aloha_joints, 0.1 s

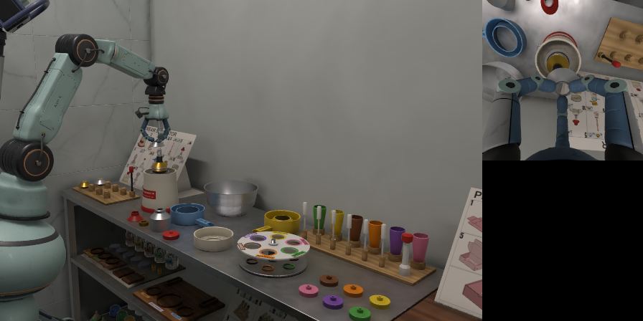R joints -10 15 86 -2 69 -60, 484 85 264, 0 1 -100, 34 94 0, 22, tips 0 -20 132, 16 10 132, -16 9 132. Torso joints 214. Base. Camera -517 -1433 567, 68 71 -20, 72 -69 1
[-0.176, 0.257, 1.501, -0.027, 1.210, -1.042, 0.16, 0.000, -0.020, 0.132, 0.016, 0.010, 0.132, -0.016, 0.009, 0.132, 0.214, 0.000, 0.000, 0.000]

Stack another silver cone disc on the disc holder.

[-0.153, 0.261, 1.521, -0.030, 1.187, -1.062, 0.05, 0.000, -0.015, 0.129, 0.010, 0.005, 0.127, -0.008, 0.007, 0.127, 0.214, 0.000, 0.000, 0.000]
